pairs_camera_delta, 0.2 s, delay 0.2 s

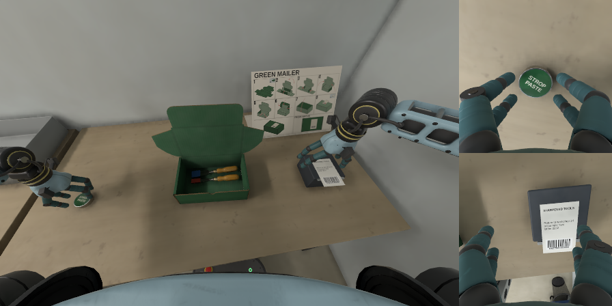R 311 25 518, 0 56 83, 100 0 0, 112, tips 19 -66 131, 19 66 131, -19 66 131, -19 -66 131. L -542 153 546, 0 62 79, 90 -34 26, 56, tips 19 37 131, 19 -36 131, -19 -36 131, -19 36 131. Base. Head 0 52. Camera 565, 0 -61 -79

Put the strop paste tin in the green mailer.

R: position x=+0 y=+0 z=+0 rotation rx=-0.1 ry=+0.0 rz=+0.0 thumb thumb_x=+0 thumb_y=+0 thumb_z=+0 index index_x=+0 index_y=+0 index_z=-1 middle middle_x=+0 middle_y=-1 middle_z=-1 ring ring_x=+0 ring_y=+1 ring_z=-1 | L: position x=+0 y=+16 z=+19 rotation rx=+0.2 ry=-0.1 rz=+0.0 grip=+9 thumb thumb_x=+0 thumb_y=+4 thumb_z=+1 index index_x=+0 index_y=-5 index_z=+0 middle middle_x=+0 middle_y=-5 middle_z=+0 ring ring_x=+0 ring_y=+5 ring_z=+0 | base forward=+0 left=+0 turn_left=+0.0
